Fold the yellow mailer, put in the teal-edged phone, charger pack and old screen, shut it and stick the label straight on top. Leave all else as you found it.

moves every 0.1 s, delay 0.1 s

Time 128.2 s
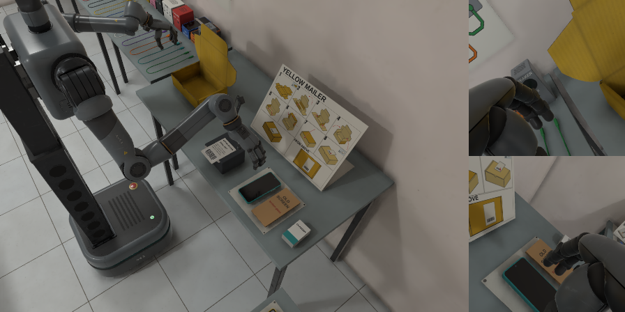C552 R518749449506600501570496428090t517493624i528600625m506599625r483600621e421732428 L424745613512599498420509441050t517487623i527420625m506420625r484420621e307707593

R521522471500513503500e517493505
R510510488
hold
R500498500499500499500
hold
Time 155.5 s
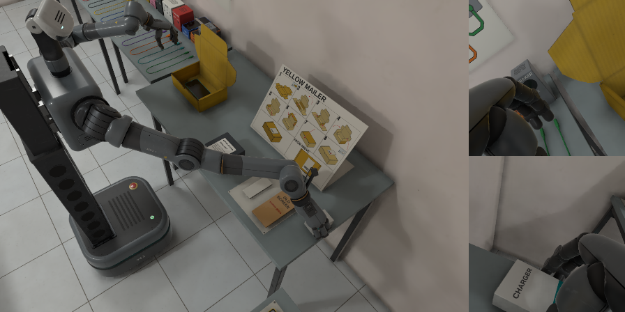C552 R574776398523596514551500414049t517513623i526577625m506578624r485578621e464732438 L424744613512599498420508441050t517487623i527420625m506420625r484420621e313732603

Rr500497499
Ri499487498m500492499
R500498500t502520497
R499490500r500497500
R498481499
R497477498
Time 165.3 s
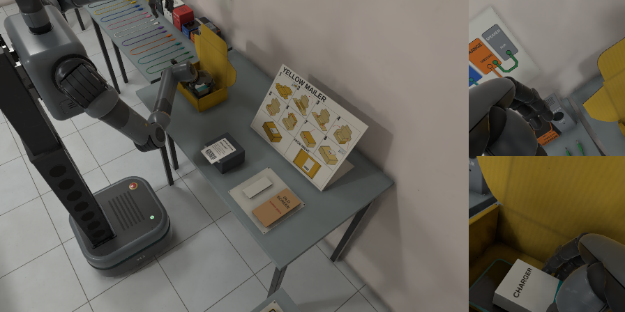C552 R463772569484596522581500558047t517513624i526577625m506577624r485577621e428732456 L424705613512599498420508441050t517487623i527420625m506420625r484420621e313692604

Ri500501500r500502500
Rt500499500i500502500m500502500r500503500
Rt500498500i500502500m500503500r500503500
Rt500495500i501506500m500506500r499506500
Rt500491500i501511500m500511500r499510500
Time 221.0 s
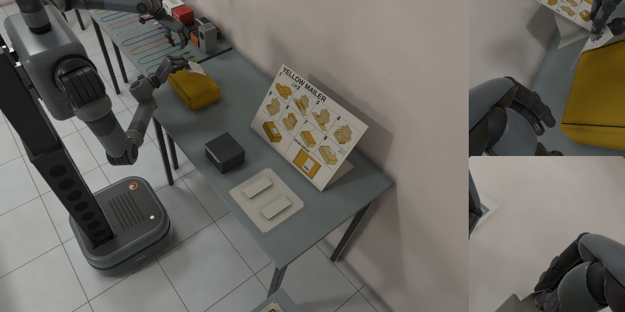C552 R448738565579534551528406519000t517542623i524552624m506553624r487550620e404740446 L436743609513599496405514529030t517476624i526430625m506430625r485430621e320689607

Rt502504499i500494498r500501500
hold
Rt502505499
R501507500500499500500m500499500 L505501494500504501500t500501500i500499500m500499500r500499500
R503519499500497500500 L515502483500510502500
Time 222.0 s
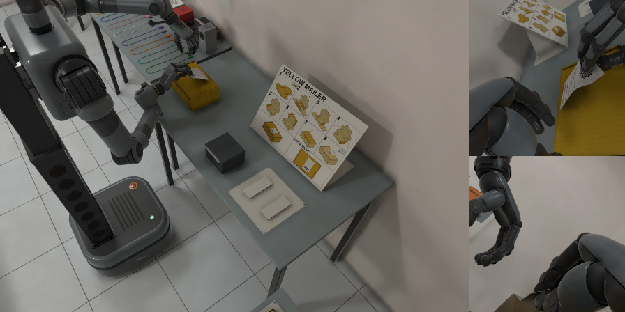C552 R451748565577534554528406520000t517541623i524552624m506553624r487551620e408739447 L448744597508600495415509552034t517478624i526428625m506428625r485428621e336694606

R495517497 L524503474501516502500
R496513497 L523506470501512502500
R498506498 L521513463
L517518464e517508490
Rt502507498i499493498m500498499 L512520473
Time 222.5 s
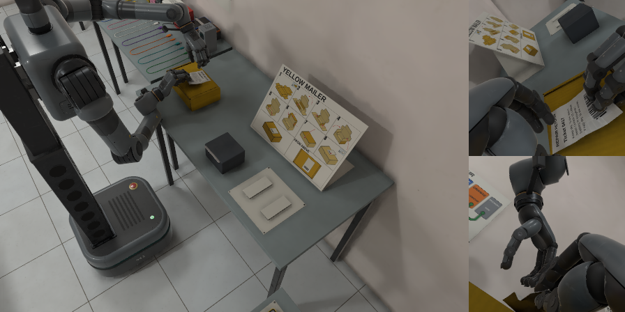C552 R448755564577534554528406519000t517541623i524552624m506553624r487551620e408739447 L461749578503600496429505571038t517480624i526426625m506426625r485426621e357698600

Rt502505498i500494498m500499499r500501500 L507520483
L502520493
L499515499
Rt502506498 L499507501
hold
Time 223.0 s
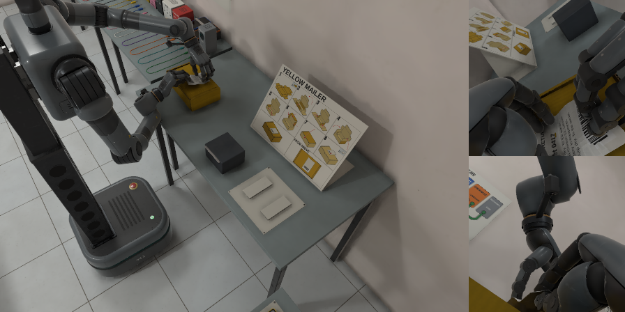C552 R449755564577534554528406520000t517540623i524551624m506554624r487552620e408739447 L464758572504600496429505570038t516480623i526426625m506426625r485426621e359701597

L500504500
Lt501502500
Rt501503499i500498499m500499500
Rt501500500i500499500m500499500 L500506500
R502499501497500503500t500499500i500501500m500501500r500501500 Lt501502501
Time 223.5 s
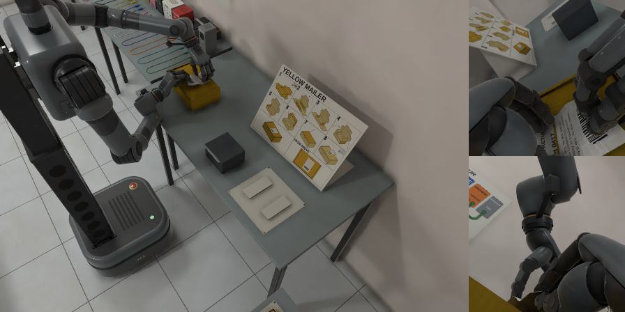C552 R448755564577534554528406520000t517540623i524551624m506554624r487552620e408739447 L464758572504600497429505570038t516480623i526426625m506426625r485426621e359701597

R503497502493500509500t500498500i500501500m500502500r500502500 L499506500
R503497502491500514500t500499500m500501500r500501500
R502497502490500515500m500501500r500501500
R501498501490501514500t500495500i501507500m500505500r499506500e482502499
R502499501490501514500t500490500i501510499m500507500r499509501e487501502
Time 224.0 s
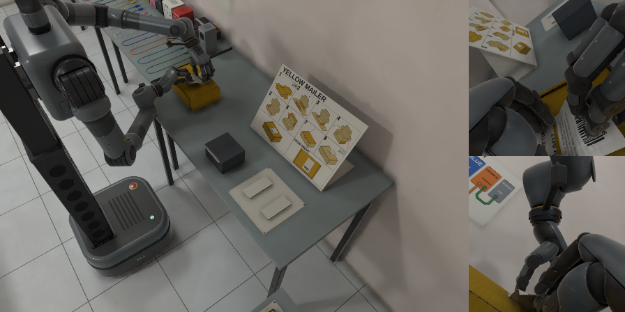C552 R449755564567557547546418533000t517538623i524553625m506556624r487554620e400740445 L464758572503600497429505570038t517480624i526426625m506426625r485426621e359701597

R501500501490500514500t500492500i501508500m500504500r500505501e490501503
R500499500490500514500t500491500i501506500m500505500r500505501e493501505
R497498498490500513500t500492500i500504500m500504500r500504500e497500505
R494498497492500512500i500503500e501500503
R492498496494500509500t499496500r500502500e504500500
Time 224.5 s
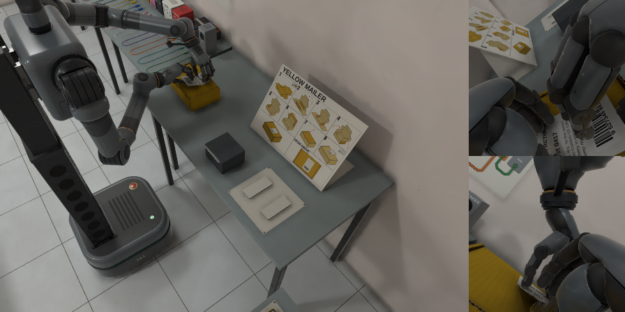C552 R449756564551578536564438545020t518528623i525564624m506563624r486563621e397740447 L464758572503600497429505570038t519480624i526426625m506426625r485426621e359701597

R492499495496500505500t499503500r500501500e504500497 L499507501
R492499494e504500494 Lt498502500
R491499493e504500493
R491499493e505499492
R491499493e505499492
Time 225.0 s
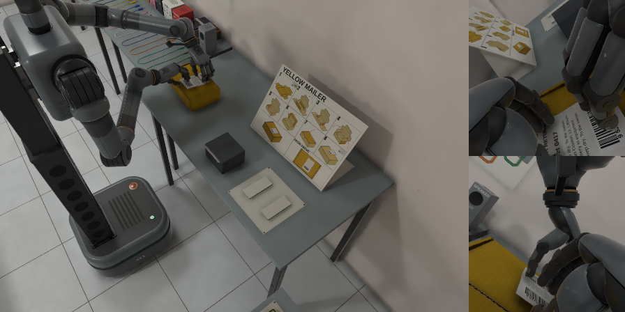C552 R442755560544584531569446549021t516527623i525565624m506565624r486565621e400740444 L464758572503600497429505570038t518480623i526426625m506426625r485426621e359701597

R491498494500500499500e505499492 Lt498502501
R491498494501500498500e506499493
R494499496e505499494 Lt497502501
R498500498e502500498
Lt497502500
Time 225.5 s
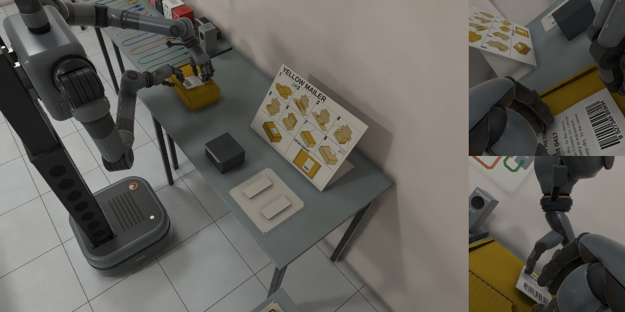C552 R438753556546583532567444548021t516528623i525565624m506565624r486565621e402740440 L464758571503600497429505570038t517480624i526426625m506426625r485426621e359701597

hold
R501501502
R506499493501501499500t500497500i500504500m500504500r500504500
R515496478503501496500 L499505502499501499500t497502500
R521494468504501494500t500494500i501506500m500506500r499506500 L499504501
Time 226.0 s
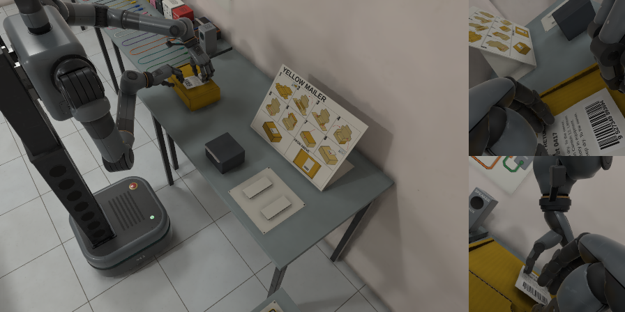C552 R438753555547582532567443547022t516527623i525566624m506566624r486566621e402739439 L464758572503600497429505570038t517480624i526426625m506426625r485426621e359701597

R523492465504502494500m500505500r500505500 L500503500
R522492466504502494500t501495500i500505500m500505500r500505500e510488465 L496503498499501500500
R521493466504502493500t501495500i500505500m500505500r500505500e512485464 L489503495t498502500
R522492465504502493500t500495500i500505500m500505500r500505500 L483503492
R521492465504502493500t500494500i501506500m500506500r499506500 L481503489t502502500
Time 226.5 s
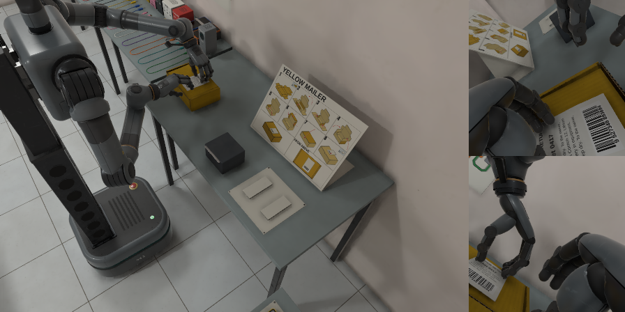C552 R452748535558572538560431540040t517519623i526575624m506575624r485575621e409732415 L461758570503600496430505571039t513481623i526426625m506426625r485426621e355702599

R516494473504502495500 L481503488t503502500
R508498488 L481503489t503501500
L482502490500500500500t503500500
L482502490
L484492494499499500500t502500501
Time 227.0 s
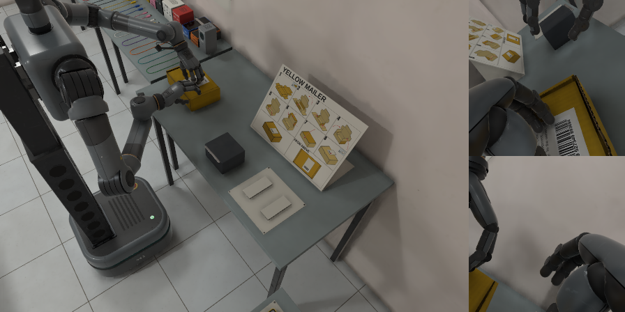C552 R458745526563567539557426536049t517514623i527580624m506580624r484580621e410728408 L451758564504600497430505571040t516482623i526426625m506426625r485426621e346703600

L488475500499498500500t502500501
L489469514499496498500t500502500i500497500m500498500r500498500
L483479530498492497500t500501500
L477489540497489496500t499503500i500496500m500496500r500496500e460484509
L476492543497488496500
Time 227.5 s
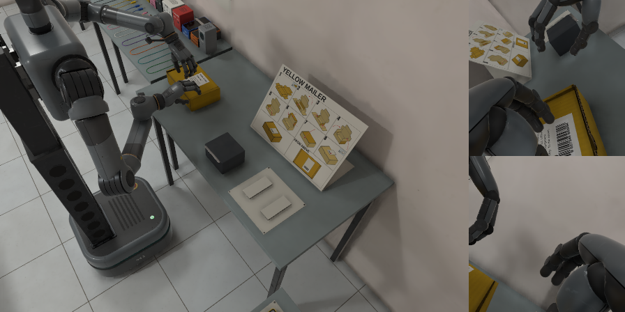C552 R458745526563567539557426536049t517514623i527580624m506580624r484580621e410728409 L444748569507600495425508566043t517483624i526424625m506424625r485424621e336698604

L476492542497488496500t500504500i500496500m500496500r500496500
R500500499 L476491542497487496500
L477491541497488496500t500504500i500496500m500496500r500496500
L477492542497488496500
L477492542497488496500t500504500i500496500m500496500r500496500
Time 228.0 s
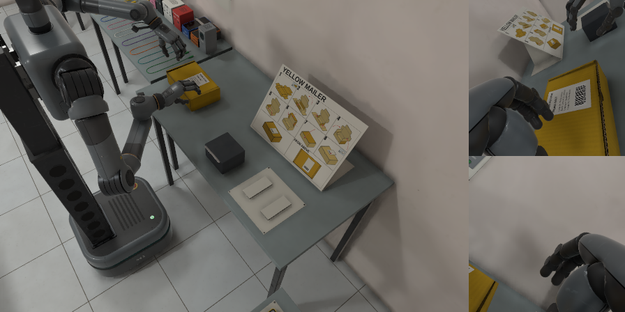C552 R458745526563567539557426536049t517514623i527580624m506580624r484580621e410728408 L431743592517598492413519546052t517487624i527419625m506419625r484419621e315689605

L476492542497488496500
L482494532498490497500
L492497514
hold
hold
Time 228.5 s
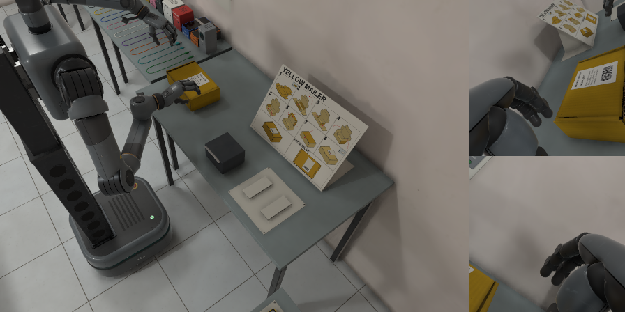C552 R457745526563567539557426536049t517514623i527580624m506580624r484580621e410728408 L421740610525597492408526529059t517491624i527415625m506415625r484416621e303681603

hold
hold
hold
hold
hold
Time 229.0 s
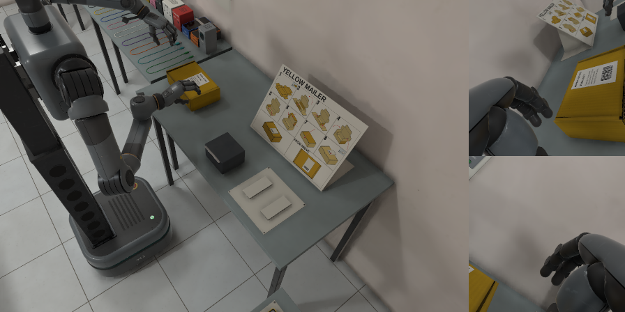C552 R457745526563567539557426536049t517514623i527580624m506580624r484580621e410728408 L421740610524597492408526529060t517491624i527415625m506415625r484415621e303681603

hold
hold
hold
hold
hold
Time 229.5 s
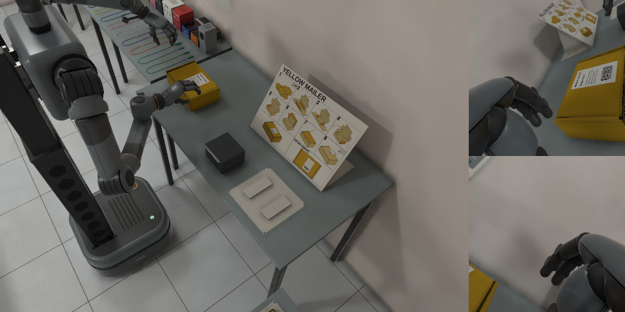C552 R457745526563567539557426536049t517514623i527580624m506580624r484580621e410728408 L421740610524597492408526529060t517491624i527415625m506415625r484415621e303681603

hold
hold
hold
hold
hold
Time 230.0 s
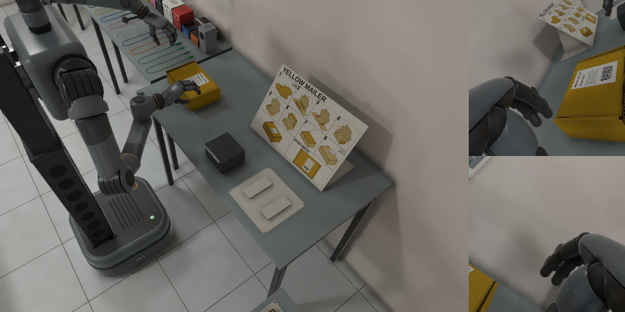C552 R457745526563567539557426536049t517514623i527580624m506580624r484580621e410728408 L421740610524597492408526529060t517491624i527415625m506415625r484415621e303681603

done
